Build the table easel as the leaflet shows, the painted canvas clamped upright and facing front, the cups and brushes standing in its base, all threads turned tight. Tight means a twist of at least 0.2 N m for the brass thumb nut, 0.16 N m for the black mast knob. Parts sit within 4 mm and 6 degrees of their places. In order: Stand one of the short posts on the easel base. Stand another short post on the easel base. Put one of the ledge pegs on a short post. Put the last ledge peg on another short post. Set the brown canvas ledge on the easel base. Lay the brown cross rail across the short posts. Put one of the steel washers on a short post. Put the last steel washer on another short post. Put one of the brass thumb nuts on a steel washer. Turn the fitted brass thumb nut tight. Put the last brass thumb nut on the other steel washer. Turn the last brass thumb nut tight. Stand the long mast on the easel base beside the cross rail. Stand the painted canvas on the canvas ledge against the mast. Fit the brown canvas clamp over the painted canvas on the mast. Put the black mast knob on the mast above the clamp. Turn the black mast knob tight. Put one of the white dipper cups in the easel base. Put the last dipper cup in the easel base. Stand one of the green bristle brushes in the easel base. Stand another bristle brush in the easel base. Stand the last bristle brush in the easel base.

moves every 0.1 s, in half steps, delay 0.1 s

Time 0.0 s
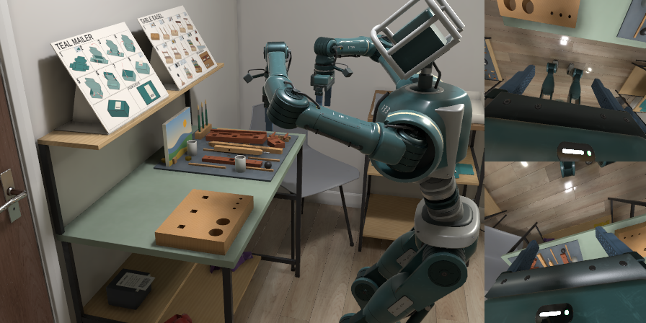C523 R565636680501600500462500407110e623592726 L520628625500600499538501593110e523592553

hold
L501506478508496501500
L502512441523488503500
L503516413534484502500
L504516407536482501500
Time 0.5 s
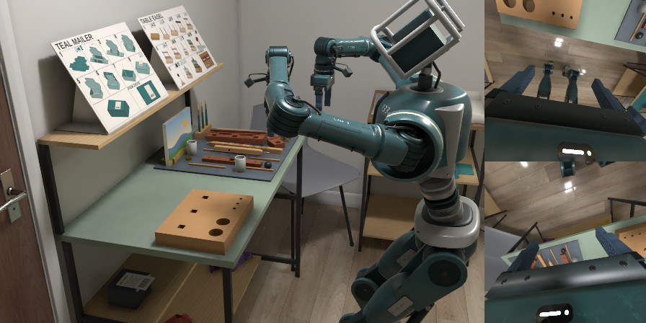C523 R564636680501600500462500407110e623592726 L520630618498600510533491594110e522594544

L504518409536482501500
L504518411536484499500
L506516408536484497500
L504514407536484497500
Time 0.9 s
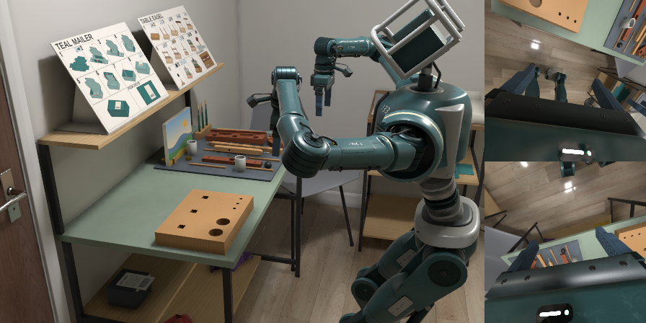C523 R565636680501600500462500407110e623592726 L521634598495593536521466592110e529605512

L504514409536484497500
L504514409536486495500
L504514407535486493500
L502514405535486493500
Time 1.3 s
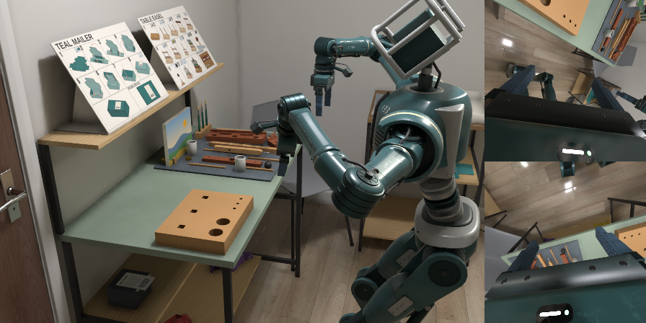C523 R564636680501600500462500407110e623592726 L522637579492580559510442581110e553616485

Re500500500 L502514405535486493500e647526450
L504512407535488493500
L504512407537488491500
L504514405535490491500
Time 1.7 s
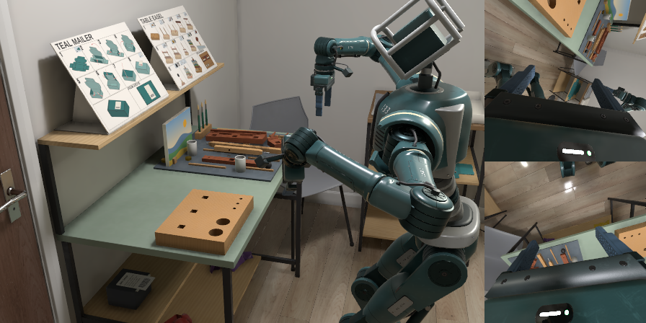C523 R565636680501600500462500407110e623592726 L523639559490562577499422563110e584622473

L503510429527492494500
L502504467
hold
L498500502
